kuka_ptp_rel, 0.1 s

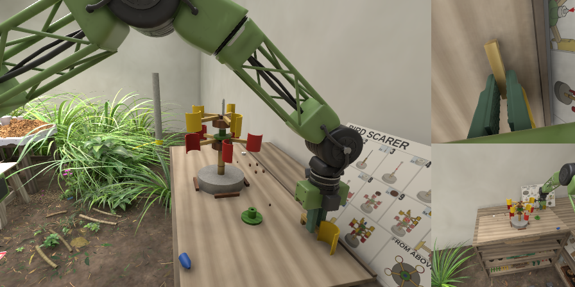R joints 14 56 74 0 49 -98, 1009 -241 27, 0 1 -100, 99 -11 0, 11. Torso joints 591. Base. Camera 616 -593 413, 31 90 -32, 95 -32 3

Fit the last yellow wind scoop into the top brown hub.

PTP_REL {A1 -0.29, A2 -1.00, A3 0.26, A4 -0.19, A5 0.58, A6 -0.83}
GRIP(0.0)
